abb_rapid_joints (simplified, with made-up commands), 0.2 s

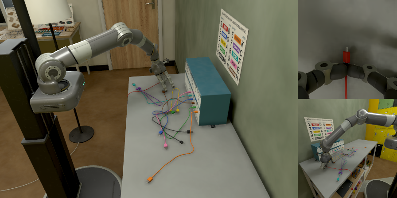R joints -28 74 33 63 136 -53 -24, 622 506 22, 25 6 -97, 40 -92 4, 0, tips 0 -12 158, 30 102 173, 0 8 160, -30 102 173. Torso joints 889. Base. Camera 510 -1015 893, 0 83 -55, 100 -4 -5
MoveAbsJ [-27.5,74.3,33.5,63.0,136.4,-52.7,-24.1], v10, fine, tool0;
g_MoveTo 0.0;
Set_thumb [0.0,-11.7,158.2];
Set_index [30.3,102.0,173.3];
Set_middle [0.0,7.5,160.2];
Set_ring [-30.3,101.7,173.0];
Set_torso [889.5];
Set_base [0.0,0.0,0.0];

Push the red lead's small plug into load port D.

Set_thumb [0.0,-5.2,154.5];
Set_index [30.3,100.0,174.3];
Set_middle [0.0,-1.9,155.0];
Set_ring [-30.3,97.1,175.5];
Set_base [-0.1,0.0,0.0];
